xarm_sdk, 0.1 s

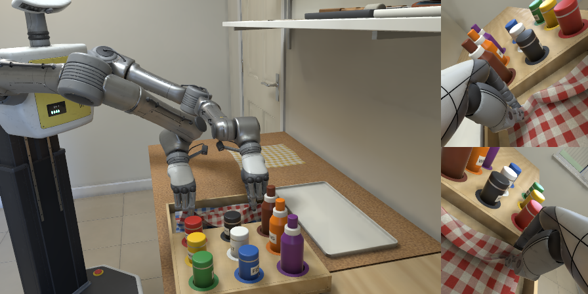R 641 -80 53, 8 -10 -99, 60 -79 13, 0, tips 18 46 133, 17 61 135, 7 48 67, -11 47 60. L 785 35 58, 7 -10 -99, -60 79 -12, 0, tips 18 -46 133, 18 -60 136, 7 -48 68, -11 -46 60. Base. Camera 1164 -881 568, -44 84 -32, 89 45 -4
right.set_servo_cartesian([640.5, -80.1, 53.4, 172.6, 0.0, 37.4])
right.set_gripper_position(0)
right.move_thumb(18.0, 46.2, 132.6)
right.move_index(17.4, 60.9, 134.7)
right.move_middle(7.3, 48.2, 67.4)
right.move_ring(-10.8, 46.8, 60.2)
left.set_servo_cartesian([784.9, 35.1, 58.5, -172.9, 0.0, -142.9])
left.set_gripper_position(0)
left.move_thumb(17.9, -46.1, 133.3)
left.move_index(17.7, -60.0, 135.8)
left.move_middle(7.2, -48.4, 67.8)
left.move_ring(-11.1, -46.3, 60.1)
base.move(0.0, 0.0, 0.0)

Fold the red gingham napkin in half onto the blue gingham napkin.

right.set_servo_cartesian([644.4, -87.0, 47.4, 171.9, 0.0, 37.4])
right.move_thumb(20.9, 71.8, 120.4)
right.move_index(23.6, 31.8, 119.6)
right.move_middle(7.2, 48.0, 68.2)
right.move_ring(-10.8, 46.9, 60.2)
left.set_servo_cartesian([790.4, 27.6, 49.6, -172.1, 0.1, -142.9])
left.set_gripper_position(3)
left.move_thumb(21.1, -74.5, 118.7)
left.move_index(23.6, -27.9, 118.9)
left.move_middle(7.1, -48.2, 68.3)
